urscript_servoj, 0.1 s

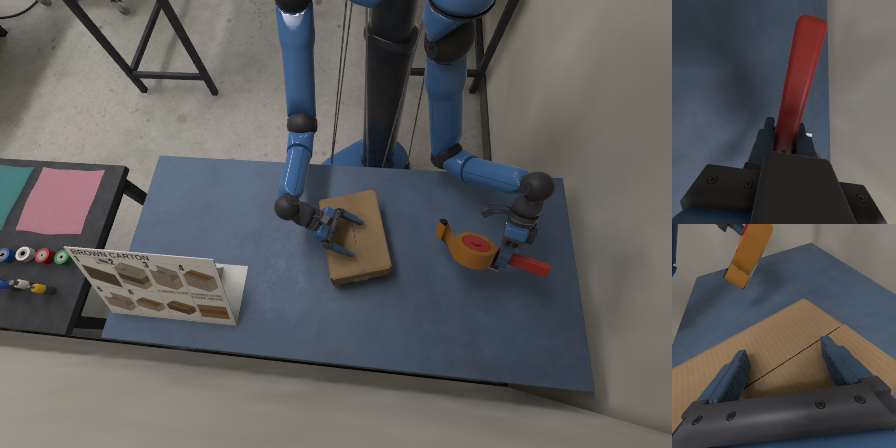R joints -24 29 78 57 -87 111, 518 187 122, -16 84 -51, 98 19 0, 94. L joints 61 14 119 27 -103 41, 396 585 154, 59 16 -79, 80 -8 59, 26. Torso joints 619. Base. Camera 782 330 1067, -28 -21 -94, -47 88 -6
servoj([-0.4236, 0.5010, 1.3552, 0.9906, -1.5260, 1.9340]) # right
rq_move(0) # right
servoj([1.0664, 0.2494, 2.0727, 0.4740, -1.8026, 0.7083]) # left
rq_move(184) # left
set_torso([0.619])
set_base([0.000, 0.000, 0.0000])

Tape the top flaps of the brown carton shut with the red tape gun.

servoj([-0.4264, 0.4995, 1.3410, 0.9743, -1.5229, 1.9282]) # right
servoj([1.1016, 0.2007, 2.1411, 0.5876, -1.7695, 0.6339]) # left
rq_move(254) # left
set_base([0.000, 0.000, 0.0004])
